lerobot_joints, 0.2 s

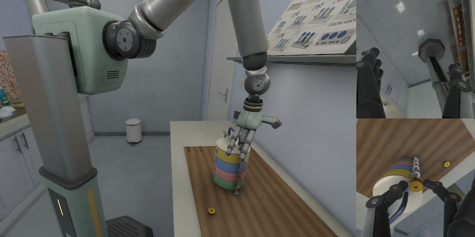R joints 3 129 -70 116 -18 15 -68, 180 -631 1061, 0 0 -100, -97 24 0, 29, tips 0 -25 145, 23 102 129, 0 22 147, -23 102 129. L joints -8 140 22 113 -74 48 -136, 430 361 1371, 0 0 -100, 0 -100 0, 126, tips 0 76 145, 23 -74 147, 0 -74 147, -23 -74 147. Torso joints 905. Base. Camera -412 -632 1367, 85 40 -35, 44 -90 2
{"right_j1.pos": 2.9, "right_j2.pos": 129.3, "right_j3.pos": -70.2, "right_j4.pos": 115.6, "right_j5.pos": -18.3, "right_j6.pos": 15.3, "right_j7.pos": -68.0, "right_grip.pos": 23, "right_thumb_x.pos": 0.0, "right_thumb_y.pos": -24.5, "right_thumb_z.pos": 144.7, "right_index_x.pos": 23.0, "right_index_y.pos": 102.4, "right_index_z.pos": 129.1, "right_middle_x.pos": 0.0, "right_middle_y.pos": 22.4, "right_middle_z.pos": 146.7, "right_ring_x.pos": -23.0, "right_ring_y.pos": 102.3, "right_ring_z.pos": 129.3, "left_j1.pos": -8.3, "left_j2.pos": 140.0, "left_j3.pos": 22.4, "left_j4.pos": 112.5, "left_j5.pos": -73.5, "left_j6.pos": 48.0, "left_j7.pos": -135.9, "left_grip.pos": 100, "left_thumb_x.pos": 0.0, "left_thumb_y.pos": 75.7, "left_thumb_z.pos": 144.9, "left_index_x.pos": 23.0, "left_index_y.pos": -74.1, "left_index_z.pos": 146.5, "left_middle_x.pos": 0.0, "left_middle_y.pos": -74.1, "left_middle_z.pos": 146.5, "left_ring_x.pos": -23.0, "left_ring_y.pos": -74.1, "left_ring_z.pos": 146.5, "t1.pos": 905.1, "forward.pos": 0.0, "left.pos": 0.0, "turn_left.pos": 0.0}

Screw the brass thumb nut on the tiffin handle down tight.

{"right_j1.pos": 3.7, "right_j2.pos": 129.8, "right_j3.pos": -70.7, "right_j4.pos": 116.6, "right_j5.pos": -18.3, "right_j6.pos": 14.4, "right_j7.pos": -66.0, "right_grip.pos": 23, "right_thumb_x.pos": 0.0, "right_thumb_y.pos": -24.7, "right_thumb_z.pos": 144.6, "right_index_x.pos": 23.0, "right_index_y.pos": 103.2, "right_index_z.pos": 129.4, "right_middle_x.pos": 0.0, "right_middle_y.pos": 21.9, "right_middle_z.pos": 146.3, "right_ring_x.pos": -23.0, "right_ring_y.pos": 102.9, "right_ring_z.pos": 129.1, "left_j1.pos": -8.3, "left_j2.pos": 140.0, "left_j3.pos": 22.4, "left_j4.pos": 112.6, "left_j5.pos": -73.5, "left_j6.pos": 48.0, "left_j7.pos": -135.9, "left_grip.pos": 100, "left_thumb_x.pos": 0.0, "left_thumb_y.pos": 75.7, "left_thumb_z.pos": 144.9, "left_index_x.pos": 23.0, "left_index_y.pos": -74.1, "left_index_z.pos": 146.5, "left_middle_x.pos": 0.0, "left_middle_y.pos": -74.1, "left_middle_z.pos": 146.5, "left_ring_x.pos": -23.0, "left_ring_y.pos": -74.1, "left_ring_z.pos": 146.5, "t1.pos": 905.0, "forward.pos": 0.0, "left.pos": -0.1, "turn_left.pos": 0.0}
